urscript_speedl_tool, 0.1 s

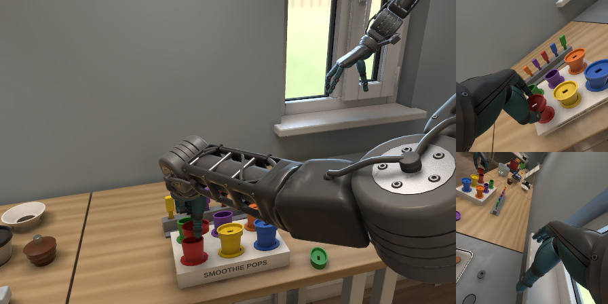R 386 275 1121, 0 100 0, -100 0 0, 96, tips 15 -12 123, 21 106 124, 4 106 125, -13 107 122. L -85 434 611, 0 100 -1, 24 0 -97, 21, tips 15 -21 124, 15 -69 125, 7 -46 63, -10 -43 56. Base. Camera 568, -1 40 92, 100 4 0

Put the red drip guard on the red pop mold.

speedl(in_tool([0.000, 0.000, 0.000, 0.00, 0.00, 0.00]), a=5) # right
rq_move(0) # right
set_thumb([0.000, 0.000, 0.000]) # right
set_index([0.000, 0.000, 0.000]) # right
set_middle([0.000, 0.000, 0.000]) # right
set_ring([0.000, 0.000, 0.000]) # right
speedl(in_tool([-0.024, 0.000, 0.039, 0.00, 0.00, 0.00]), a=5) # left
rq_move(240) # left
set_thumb([0.000, 0.000, 0.000]) # left
set_index([0.000, 0.000, 0.000]) # left
set_middle([0.000, 0.000, 0.000]) # left
set_ring([0.000, 0.000, 0.000]) # left
set_base([0.000, 0.000, 0.00])
